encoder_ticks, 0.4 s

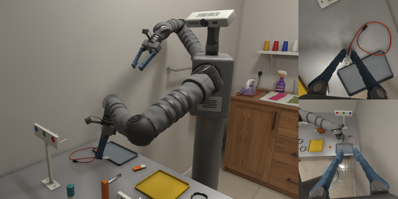R joints 142 38 -105 131 -88 50 14, 391 24 436, 39 57 -72, 90 -39 17, 33. L joints 56 57 -70 118 -164 111 49, 497 308 53, 25 17 -95, 46 -89 -4, 16. Camera 49 1190 593, 22 -94 -27, -97 -24 1
3668,2485,850,3544,1047,2618,2210,33,2685,2694,1252,3391,185,3311,2600,16

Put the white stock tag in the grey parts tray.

3648,2382,821,3519,988,2604,2326,33,2834,2644,1049,3423,169,3362,2923,0
